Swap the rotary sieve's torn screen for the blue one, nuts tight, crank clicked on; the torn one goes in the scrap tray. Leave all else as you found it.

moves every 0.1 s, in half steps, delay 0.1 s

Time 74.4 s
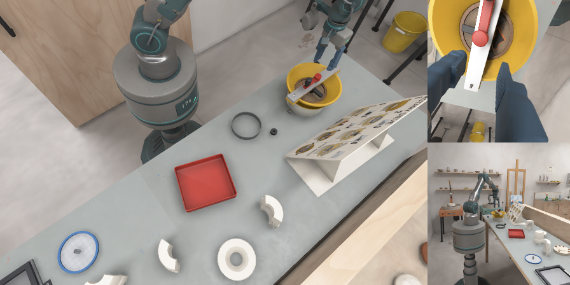C563 R596681430500600500438500578048e510574434

R488562476
R497574490
R501560496
R501538496
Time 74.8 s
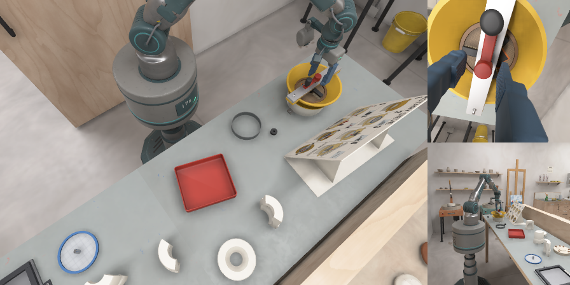C563 R594693423500600500439500579048e513577431

R498520496
R497510498
hold
hold
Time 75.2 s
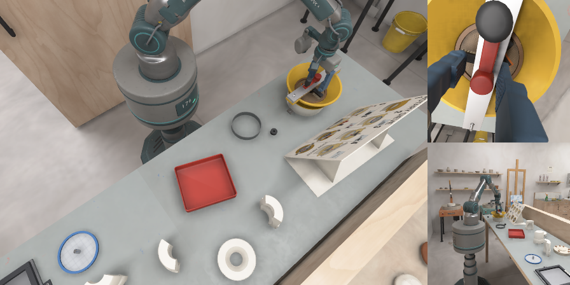C563 R594699422500600500439500579048e516580430

R498496499500500500460
R498496499500500500460
R497498500500500500460
R497498500500500500464
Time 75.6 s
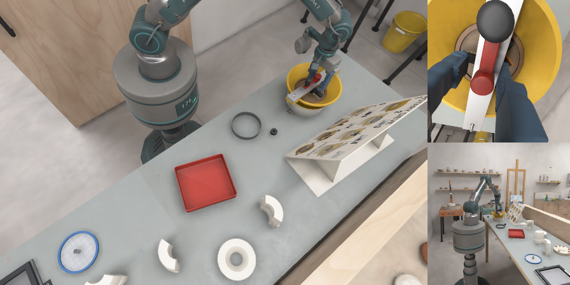C563 R594699422500600500439500579036e516580430

hold
hold
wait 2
R497486500
R496472499
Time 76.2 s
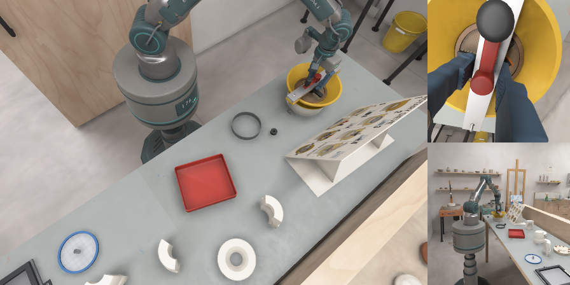C563 R594699422500600500439500579035e516580430

R496464499
R496458499
R498444499498504499500
R495428496498508499500
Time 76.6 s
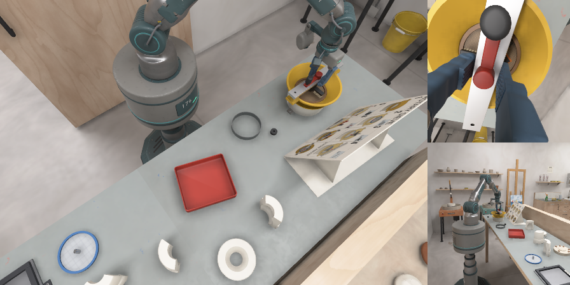C563 R594692422499600500439500580035e513578430

R487412488500518500500
R475406473500528500500
R460420451500532500500
R444442432500534500500
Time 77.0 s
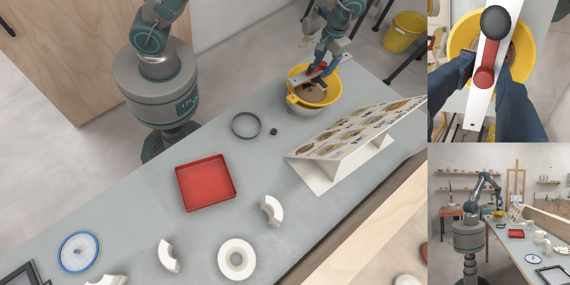C563 R591675418500600500453500588035e506571430

R432470416500536500500
R426490407500538500500
R422508403498540499500
R421516404498540501500
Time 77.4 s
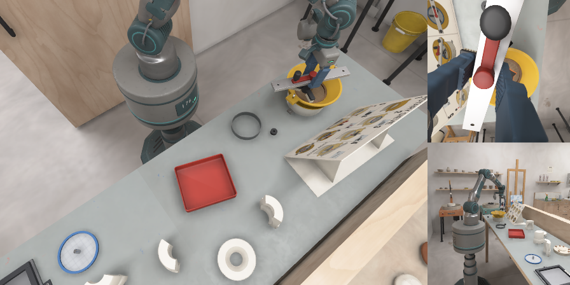C563 R577670400500600501479499598035e495564424

R422524406498538502500
R424528405498538500500
R424534406498540500500
R425538408498540502500
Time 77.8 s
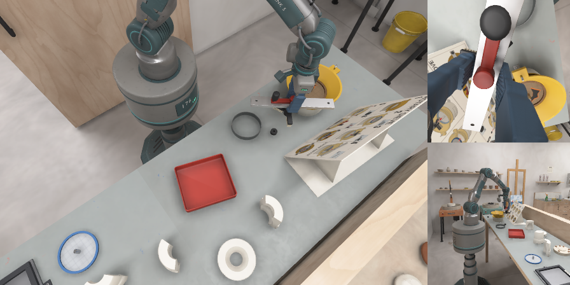C563 R561677380501600501508499600035e488562417

R428550413498538502500
R434562418498538500500
R443576429498540501500
R451588441498540501500
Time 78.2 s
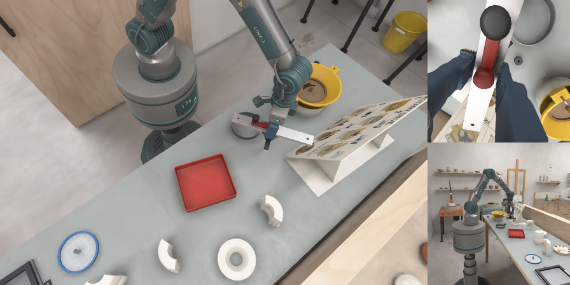C563 R547689361500600501537499593035e486564407

R467596460498536501500
R481594478498530501500
R493572493498518501500
R497548500498506501500
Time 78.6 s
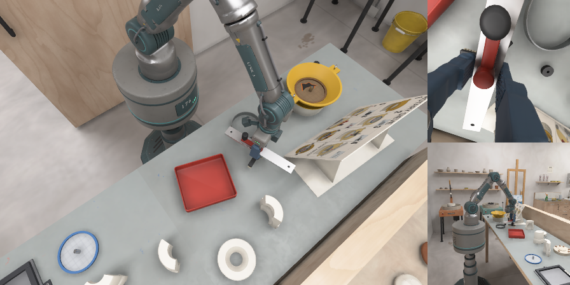C563 R541709353500600501559499581035e491572395

R498532504
R498524504
R500516503
R500508500
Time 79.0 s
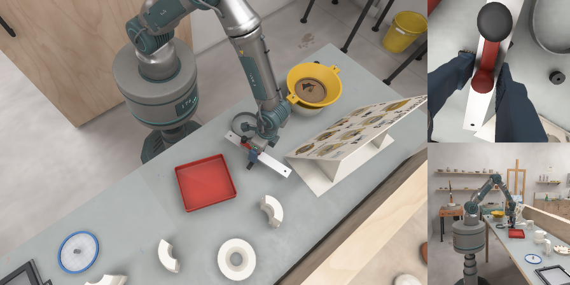C563 R540717354500600500560500580035e495576392

hold
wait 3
R498498504500500500512
R498496504
hold
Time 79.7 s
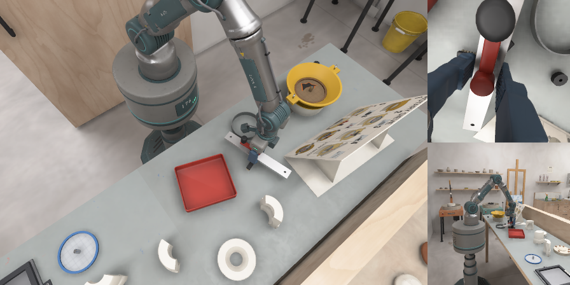C563 R541718353500600500560500580035e496577391

R498496501
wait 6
R500498503
hold
R500498503
hold
hold
R501472504
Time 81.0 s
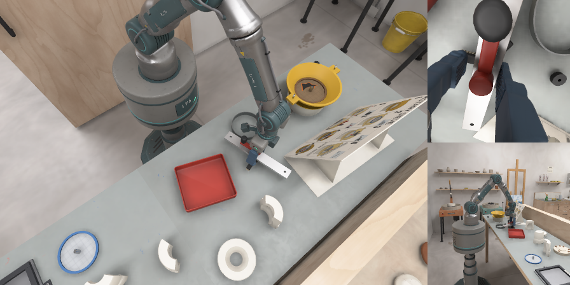C563 R541718354500600500560500580048e496577392

R502444506
R503418508
R506410511
R523418530
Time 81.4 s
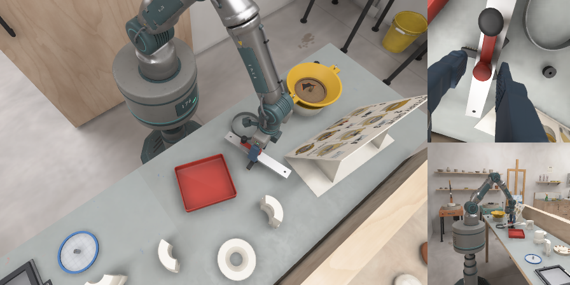C563 R541708355500600500560500580048e492572396

R545436553500500500480
R566456578
R577468592
R582474598
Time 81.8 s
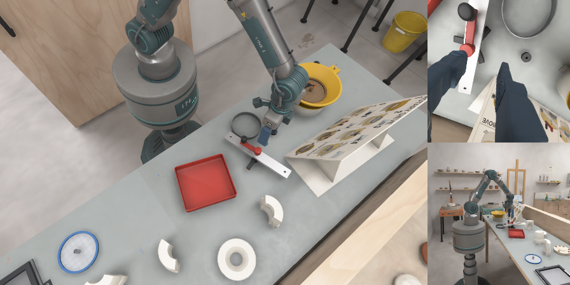C563 R550694365500600500560500580043e490566405

R582476598
R581478597
R581478597
R581480597
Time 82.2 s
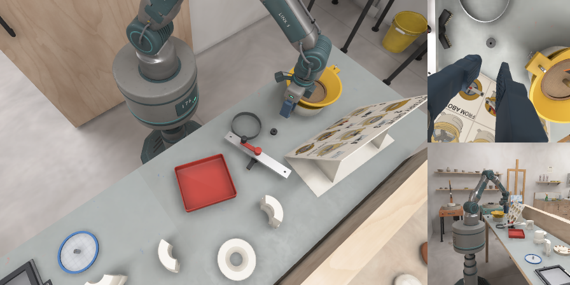C563 R568689385499600499560501580028e497567415

R581484597
R583492596
R580506595
R570534582
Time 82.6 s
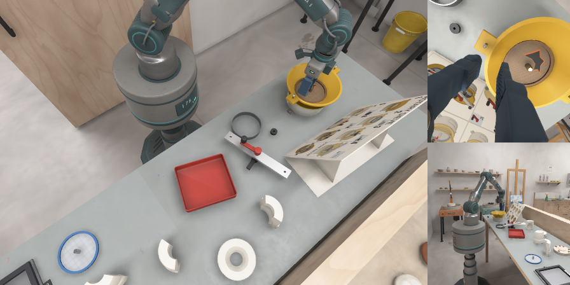C563 R586686406499600499560501580028e506572424

R554558564
R533576537
R515582516
R501566502
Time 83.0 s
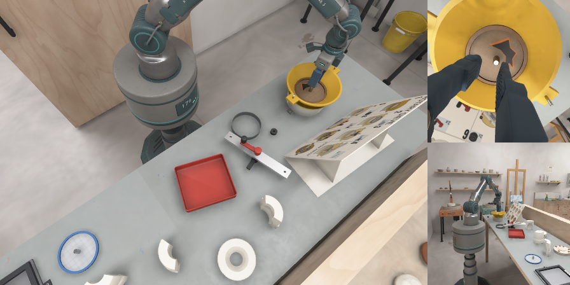C563 R598697421499600499560501580028e517582429

R494542495
R492520493
R495510496502500499472
hold
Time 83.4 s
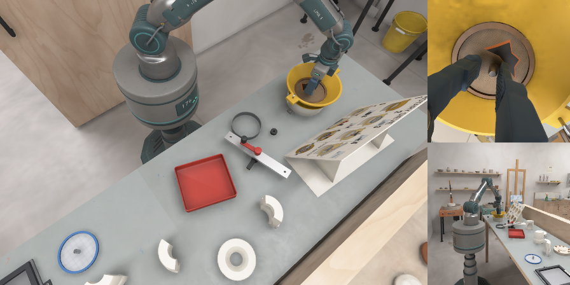C563 R598708421500600500560500580028e521586429

hold
hold
hold
hold
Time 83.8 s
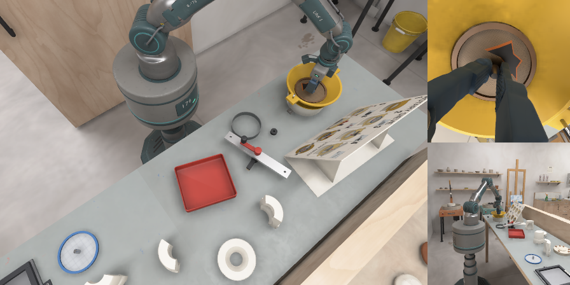C563 R598708420500600501560500580012e522587428

hold
hold
R497482500
R496462498
R492432496
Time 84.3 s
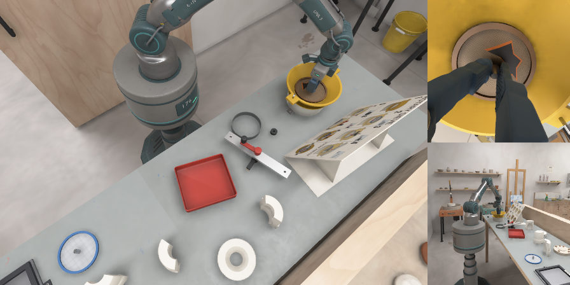C563 R598706420500600500560500580012e521586429

R486410491
R465406474
R445418454
R423444435
